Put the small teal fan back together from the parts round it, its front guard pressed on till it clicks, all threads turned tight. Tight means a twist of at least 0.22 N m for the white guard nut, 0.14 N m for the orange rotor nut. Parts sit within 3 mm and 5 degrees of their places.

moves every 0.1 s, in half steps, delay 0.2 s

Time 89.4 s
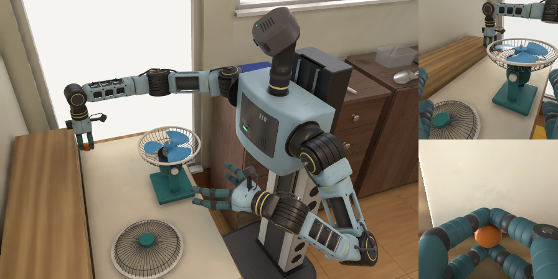C536 R385703513499600500536500407000t519496631i519507630m481503629r481497629e454652547 L505656414422515561562505578112t519566631i519434631m481434631r481566631e604698397

Rt499513493i500480489m500484491r500516491
hold
hold
hold
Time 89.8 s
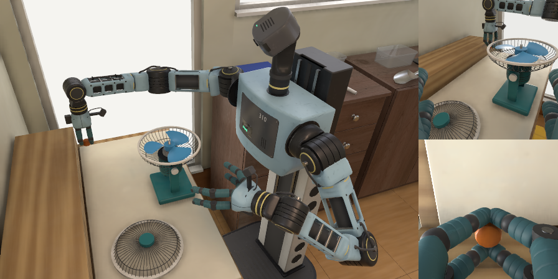C536 R385699513500600500537500407000t519497630i519507630m481503629r481497629e454650547 L505656414422515561562504578112t519566631i519434631m481434631r481566631e604698397

hold
hold
R503498497
hold
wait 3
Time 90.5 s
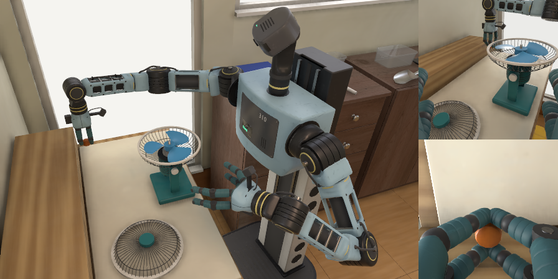C536 R385699513500600500537500407000t519497630i519507630m481503629r481497629e454650547 L505656414422515561562505578112t519566631i519434631m481434631r481566631e604698397

R504496501 L502498501
R504488501e499484497 L502488501e501488498
R502474501e499470497 L503474499e500474500
R502458501e500454496 L503460499e500458500
R502446501e500446496 L504446501e497450497
R502434501e500442496 L502434501e493444489
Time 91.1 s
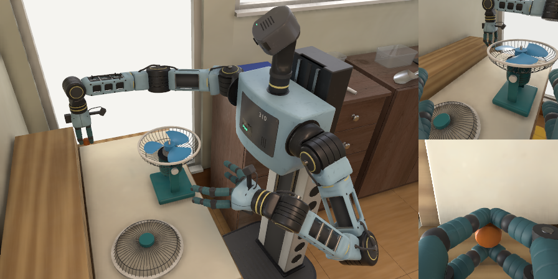C536 R385698513500600500537500407000t519497630i519507630m481503629r481497629e454648547 L505655414422515561562504578112t519566631i519434631m481434631r481566631e604696396

R502436501e500444496 L502436501e495442492
R504438501e500444496 L502438501e498442495
R504442501e499444497 L502444501e500444500
R504444501e499444497 L504444501e500444500
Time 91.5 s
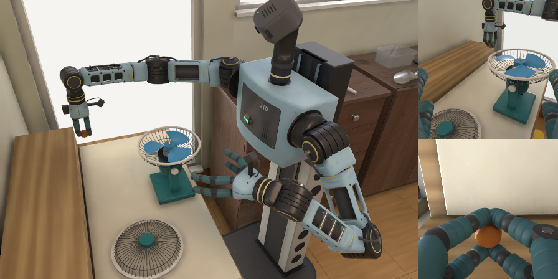C536 R385687513500600500537500407000t519497630i519507630m481503629r481497629e454638547 L505645414422515561562505578112t519566631i519434631m481434631r481566631e603687395

R502444501t500511495i500483492m500487493r500513493e500444496 L504446501e500446500
R502446501t500509496i500486494m500490495r500510495e500446496 L502446501e499446497
R502446501e500448496 L502446501e499446497
R502448501i500486493e500448496 L502448501e500448500
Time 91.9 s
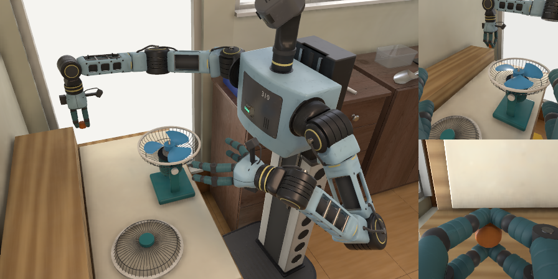C536 R385678513500600500537500407000t519497630i519507630m481503629r481497629e454629547 L505635414422515561562505578112t519566631i519434631m481434631r481566631e603678395

R504446500e500448496 L502448501e500448500
R504448500e500448496 L502448501e500448500
R504446501e500446496 L503446499e498446499
R502446501e500446496 L504448500e500446500
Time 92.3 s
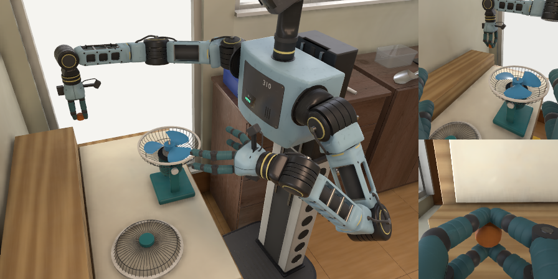C536 R385669513500600500537500407000t519497631i519508631m481503629r481497629e454620547 L505626414422515561562505578112t519566631i519434631m481434631r481566631e603669395

R502452501e500448496 L504454501e502450505
R502464501e500458496 L504466501e503458508
R504480501 L502480501e502474505
hold
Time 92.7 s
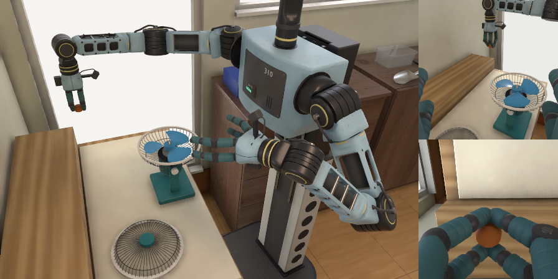C536 R385660513500600500537500407000t519496631i519507631m481503629r481497629e454611547 L505617414422515561562505578112t519566631i519434631m481434631r481566631e603660396

hold
hold
hold
hold
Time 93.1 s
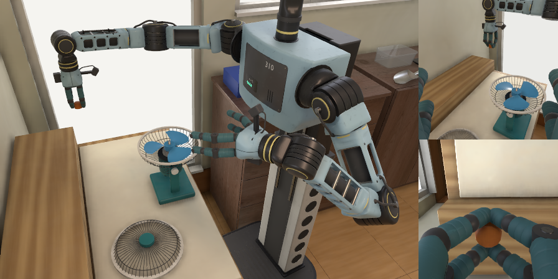C536 R385658513500600500537500407000t519496631i519507631m481503629r481497629e454608547 L505615414422515561562504578112t519566631i519434631m481434631r481566631e604656397

R512496496500492500500
R528496489500480500500
R552494477500458500500
R575492464500436500500
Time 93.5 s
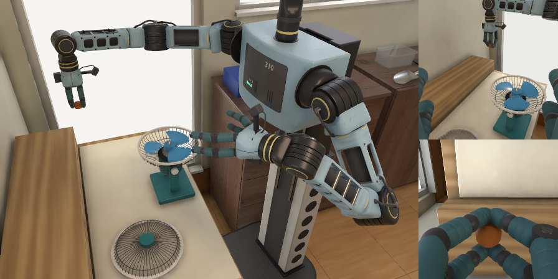C536 R386657513500600500539500408000t519496631i519507631m481503629r481497629e454608548 L505615414422515561562505578112t519566631i519434631m481434631r481566631e604656397

R601492455500416500500t499511495i500484492m500488494r500512494
R617490446500402500500t499512494i500482490m500486492r500514492
R627490441501394498500t499513493i500480489m500484491r500516491
R630490440501392498500
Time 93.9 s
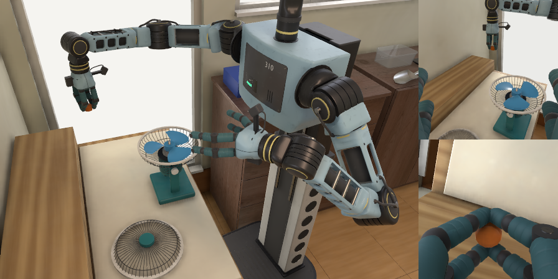C536 R399657507499600500570501428000t519497631i519507631m481503629r481497629e456610556 L505615414422515561562505578112t519566631i519434631m481434631r481566631e604656397

R630492440501390498500e507496520
R628492439499390497500
R627494441500390496500
R627498441501392496500
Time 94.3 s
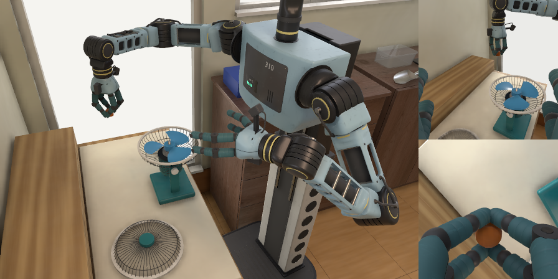C536 R420655497498600500599502483000t519497631i519507631m481503629r481497629e459610562 L505615414422515561563504578112t519566631i519434631m481434631r481566631e604656397

R629504442501392498500
R627510441501390498500
R627516441499390497500
R624518442499392497500
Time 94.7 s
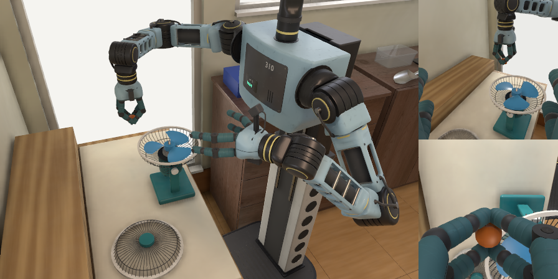C536 R441655487499600500589501545000t519497631i519507631m481503629r481497629e459611561 L505615414422515561562504578112t519566631i519434631m481434631r481566631e604656396

R617522446499400497500e486512446
R603522453501410498500
R577518465501432498500
R554514476501452498500
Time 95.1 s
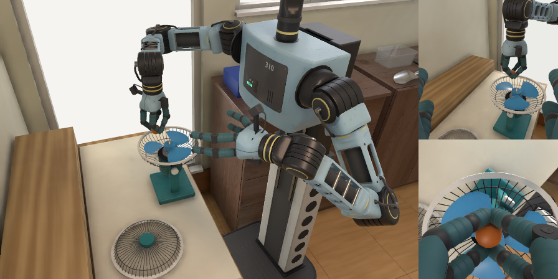C536 R461659477500600500547500588000t519497631i519507631m481503629r481497629e456613554 L505615414422515561562505578112t519566631i519434631m481434631r481566631e604656396

R530506488498474499500t500511494i500483491m500487492r500514492
Rt500509495i500486493m500489494r500511494
hold
hold
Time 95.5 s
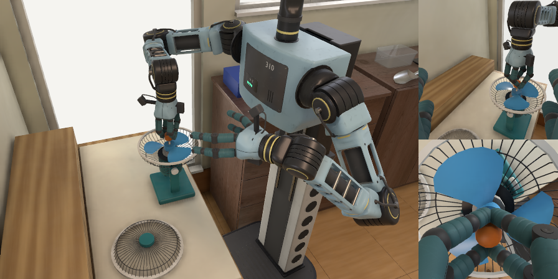C536 R470661473500600500521500598000t519497631i519507631m481503629r481497629e455615548 L505615414422515561562504578112t519566631i519434631m481434631r481566631e604656397

Rt499509496
R502500501
R500504500500498500500
R499512502500492500500
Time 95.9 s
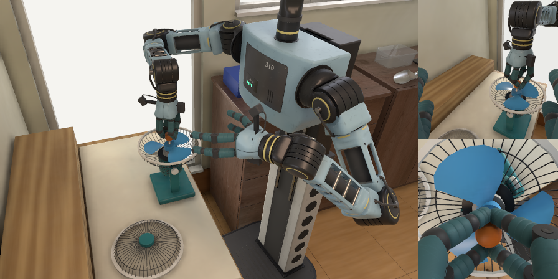C536 R470661473500600500521500598000t519496631i519507631m481503629r481497629e455615548 L505615414422515561562504578112t519566631i519434631m481434631r481566631e604656397

R499516502501490498500
R501518503
R501516503500496500500
R501516503
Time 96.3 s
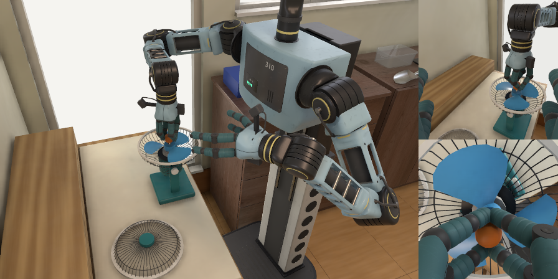C536 R470663473501600500517500599000t519496631i519507631m481503629r481497629e455615548 L505615414422515561562504578112t519566631i519434631m481434631r481566631e604656397

R501512503
hold
Rt500510495i500484492r500512494
Rt500511494i500483491m500486493r500514493
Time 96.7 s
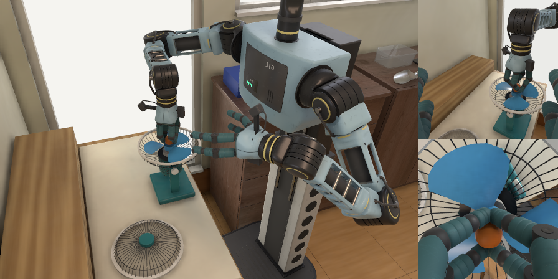C536 R470665473500600500516500599000t519496631i519507631m481504629r481497629e456616548 L505615414422515561562505578112t519566631i519434631m481434631r481566631e604656397

Rt499513493i500481489m500484491r500516491
Rt499511494i500483490
R502502501500508500500i500482490
R502502501500550500500m500484491
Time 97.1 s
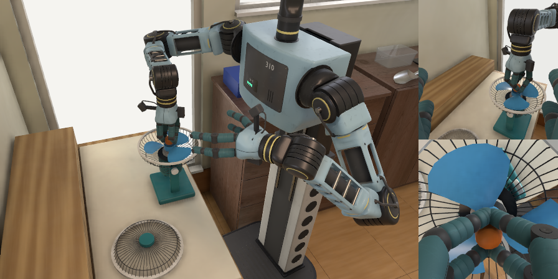C536 R470665473500600500516500599000t519498630i519505630m481503629r481497630e456617548 L505615414422515561562504578112t519566631i519434631m481434631r481566631e604656397

R502502501500598500500
R502502501500634500500r500517490
R502502501500648500500
R502502501500654500500e502508501
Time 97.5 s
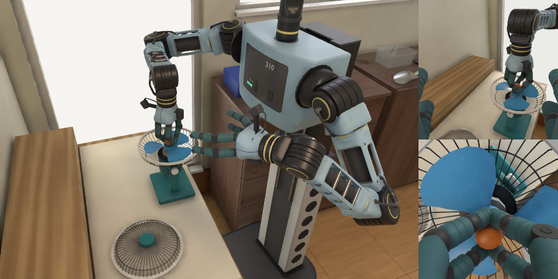C536 R470665473500600500538500592000t519498630i519505630m481504629r481497630e456617548 L505615414422515561562505578112t519566631i519434631m481434631r481566631e604656397

R502502501500654500500
R502502501500654500500
R502502501500654500500
R502502501500654500500
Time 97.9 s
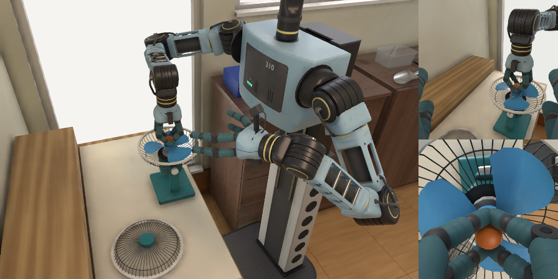C536 R470665473500600499598500519000t519498630i519505630m481503629r481497630e456619548 L505615414422515561562505578112t519566631i519434631m481434631r481566631e604656397

R502502501500656500500
R502502501501654498500
R502502501501654498500
R502502501500654500500e503512497
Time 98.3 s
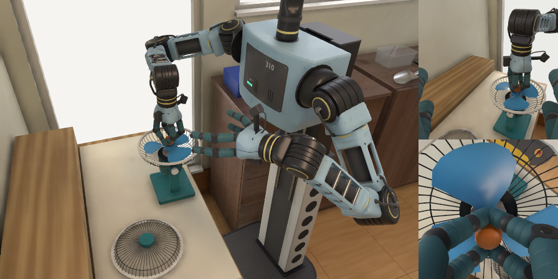C536 R470665473500600500576500435000t519498630i519505630m481503629r481497629e457621548 L505615414422515561562504578112t519566631i519434631m481434631r481566631e604656397

R502502501500654500500
R502502501500654500500
R502502501500654500500
R502502501500656500500e498498499
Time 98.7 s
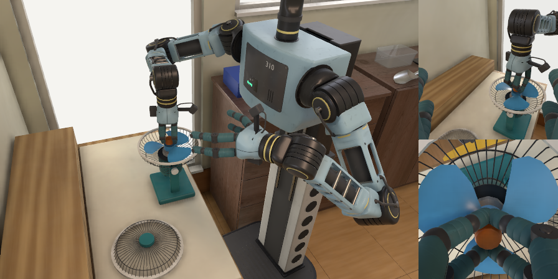C536 R470665473500600500497500400000t519498630i519505630m481503629r481497629e457624547 L505615414422515561562505578112t519566631i519434631m481434631r481566631e604656397

R502502501500656500500
R502502501500654500500
R502502501500654500500e503508499
R502502501500654500500e499492497
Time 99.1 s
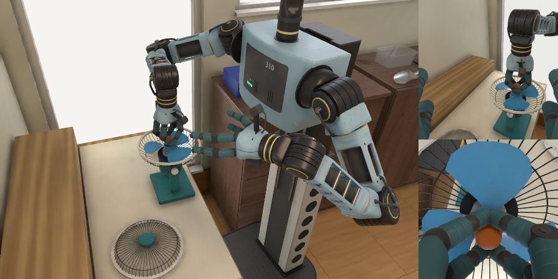C536 R470665473500600500420500440000t519497630i519505630m481503629r481497629e458625547 L505615414422515561562505578112t519566631i519434631m481434631r481566631e604656396

R502502501500654500500
R502502501500654500500
R502502501500646500500i500483491r500516491e503510499
R502502501500606500500t499506496i500489494m500490494r500510494
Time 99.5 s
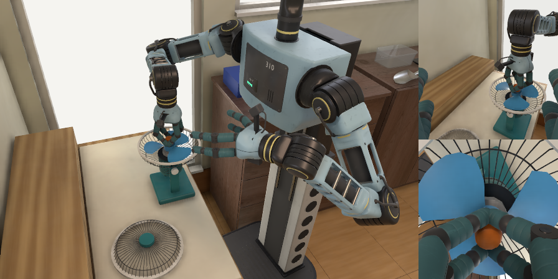C536 R470666473500600500401500514000t519498630i519505630m481503629r481497629e458625547 L505615414422515561562505578112t519566631i519434631m481434631r481566631e604656397

R502500501t499495499i500501499m500502499r500498499
Rt499488501i500510501m500511501r500489501
R502498501500506500500t500487502i500512502m500512502r500487502
Rt500488502i500512503m500512503r500487503
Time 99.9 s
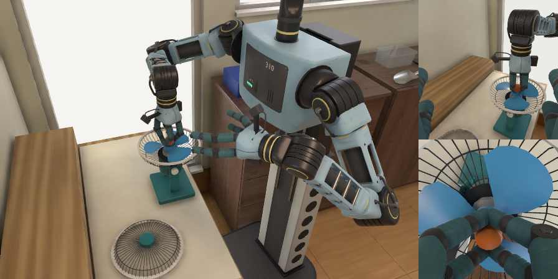C536 R470666473500600500431500572000t519497629i519504629m481504629r481497629e458626547 L505615414422515561562504578112t519566631i519434631m481434631r481566631e604656396

Rt500496500i500506501m500506501r500494501
Rt500499500i500502500m500502500r500498500
Rt500501500i500499500
Ri500499500m500499500r500501500
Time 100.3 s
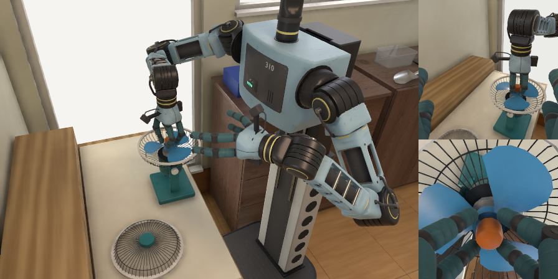C536 R470666473501600500432500574017t519483631i519516631m481516631r481484631e458626547 L505615414422515561562504578112t519566631i519434631m481434631r481566631e604656396

Rt500501500
R501500503
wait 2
R499498502499450502500
R499498502499400502500
R501498503500362500500
R501498503500352500500
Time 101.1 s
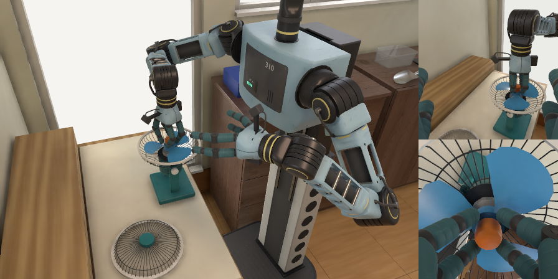C536 R470665473500600500423500564015t519484631i519516631m481515631r481485631e458626547 L505615414422515561562504578112t519566631i519434631m481434631r481566631e604656396

R501498503500348500500e494480504
R501498503498348499500
R502498501498348499500
R502498501498348499500
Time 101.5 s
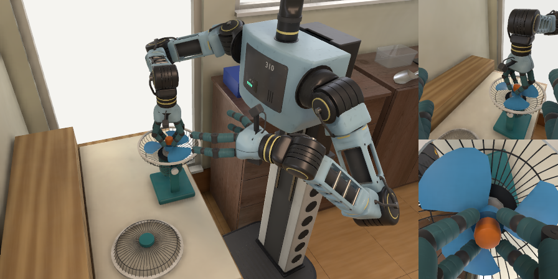C536 R470665473500600500400500494015t519484631i519516631m481515631r481485631e457623548 L505615414422515561562504578112t519566631i519434631m481434631r481566631e604656396

R502498501500346500500
R501498503500346500500
R501498503500348500500e496482500
R501498503500348500500
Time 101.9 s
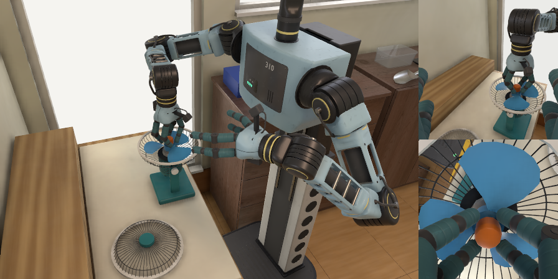C536 R470665473500600500452500412015t519484631i519516631m481515631r481485631e457621548 L505615414422515561562504578112t519566631i519434631m481434631r481566631e604656396

R501498503500348500500
R502498501500348500500
R502498501500348500500
R502498501500348500500
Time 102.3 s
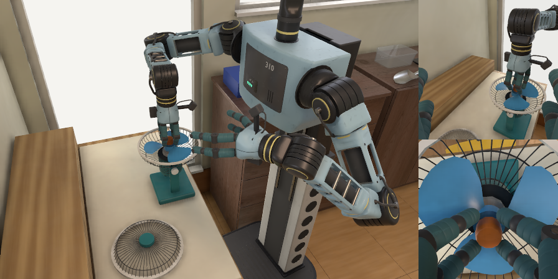C536 R470665474500600500538500408015t519484631i519516631m481515631r481485631e456618548 L505615414422515561562504578112t519566631i519434631m481434631r481566631e604656396

R502498501500346500500e497488503
R501498503500346500500
R501498503500346500500
R501498503500348500500
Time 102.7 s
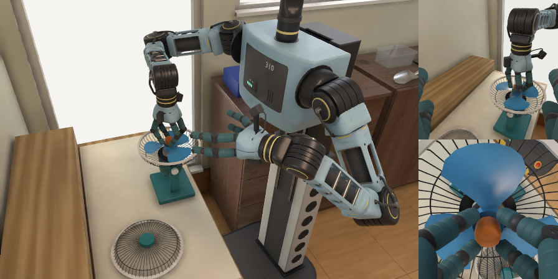C536 R470665473500600500596500472015t519484631i519516631m481515631r481485631e456617548 L505615414422515561562504578112t519566631i519434631m481434631r481566631e604656396

R502498501498348499500
R502498501498348499500t500504500i500495500m500496500r500505500e497486501
R502498501498348499500
R501498503499356502500t500504500i500495500m500496500r500505500
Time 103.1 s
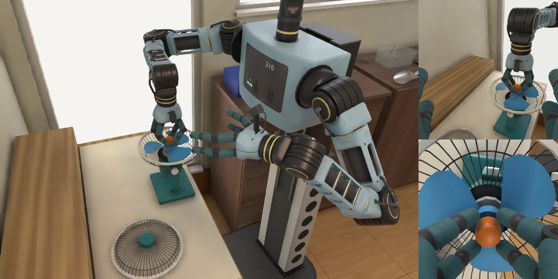C536 R470665473501600500582499558015t519485631i519516631m481515631r481485631e455615548 L505615414422515561562504578112t519566631i519434631m481434631r481566631e604656397

R501498503499396502500t500504500i500495500m500496500r500505500
Rt500504500i500495500m500496500r500505500
Rt500504500i500495500m500496500r500501500
R501500503500504500500t500505500i500495500m500496500r500499500
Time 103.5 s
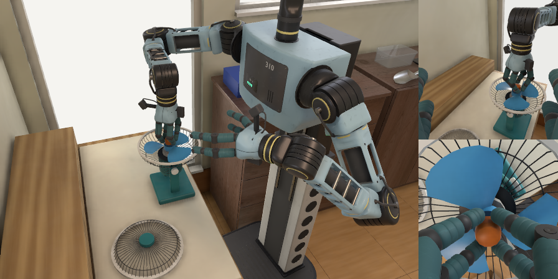C536 R470664473500600500520500598003t519490631i519509631m481510631r481490631e455614548 L505615414422515561562504578112t519566631i519434631m481434631r481566631e604656397

R501500503500550500500m500495500
R502502501500598500500t500503499i500494498m500496498r500506498
R502502501500634500500t500507496i500487493m500489494r500514494e501506498
R500502500500648500500t500512493i500480488m500482490r500521490
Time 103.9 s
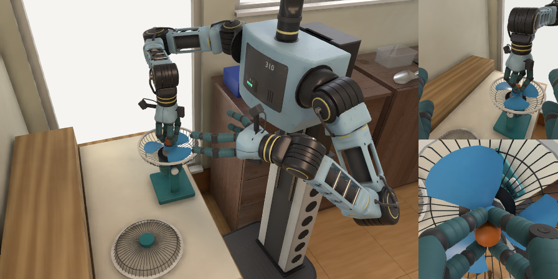C536 R470664474500600500531500595000t519493632i519507632m481507631r481491631e455614548 L505615414422515561562505578112t519566631i519434631m481434631r481566631e604656397

R499500502500652500500t500513493i500479488m500481489r500520489
R501500503500652500500
R501500503500652500500
R501500503500652500500e501506503
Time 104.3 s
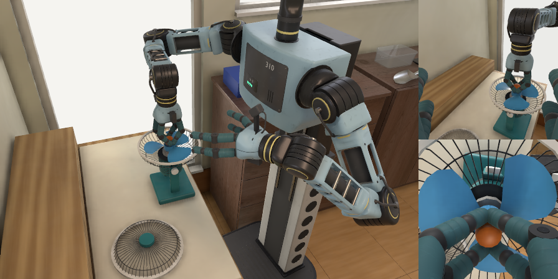C536 R470665473500600500592500540000t519494630i519505631m481506630r481495630e455615548 L505615414422515561562504578112t519566631i519434631m481434631r481566631e604656397

R501500503500654500500
R501498503500654500500
R501498503500654500500
R501500503500652500500
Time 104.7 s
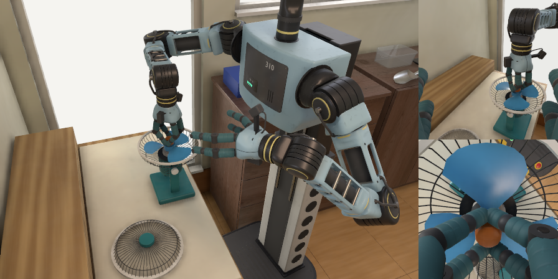C536 R470665473500600500588500453000t519494630i519505631m481506630r481495630e456616548 L505615414422515561562504578112t519566631i519434631m481434631r481566631e604656397

R501500503500652500500
R501500503500652500500e502508501
R501500503500654500500
R501500503500654500500
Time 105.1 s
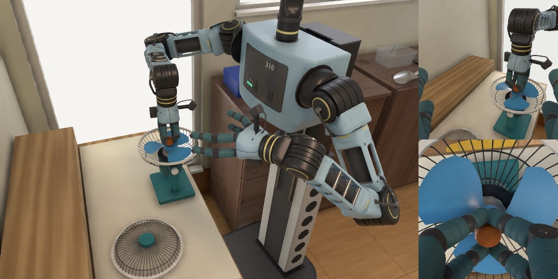C536 R470665473500600500519500402000t519494630i519505631m481506630r481495630e456619548 L505615414422515561562504578112t519566631i519434631m481434631r481566631e604656397

R501500503500652500500
R501500503500652500500
R501500503500652500500e503510499
R501500503499654502500
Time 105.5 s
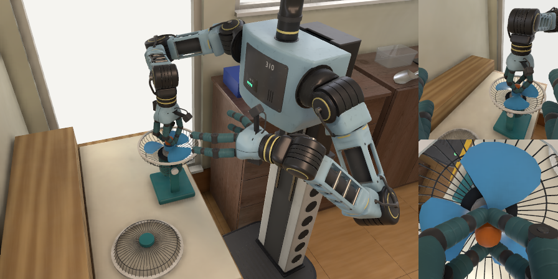C536 R470665473500600500435500424000t519494630i519505631m481506630r481495630e457621548 L505615414422515561562504578112t519566631i519434631m481434631r481566631e604656397

R502500501499654502500
R502500501500652500500
R501498503500652500500
R501498503500644500500r500518490
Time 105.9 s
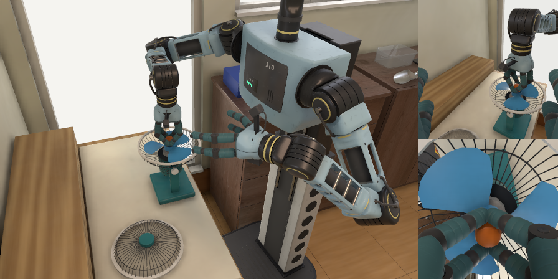C536 R470665473500600500400500504000t519494630i519505631m481506630r481495630e457623548 L505615414422515561562504578112t519566631i519434631m481434631r481566631e604656397

R502498501500604500500t499507496i500487492m500488493r500512493e501506498
R501498503499556502500t500498499i500500498m500500499r500499499
Rt500492501i500510500m500508501r500490501
Rt500492501i500511501m500509501r500490501
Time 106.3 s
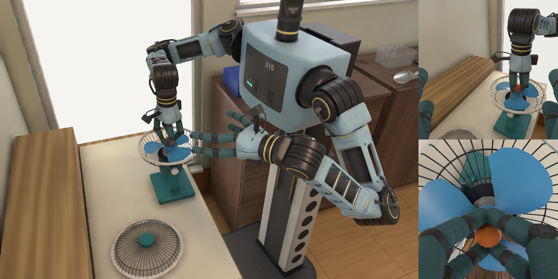C536 R470665473500600500429500571000t519493630i519505631m481507630r481495630e458626547 L505615414422515561562504578112t519566631i519434631m481434631r481566631e604656397

R502498501m500507501r500491501
R502498501r500494500
Rr500498500
hold
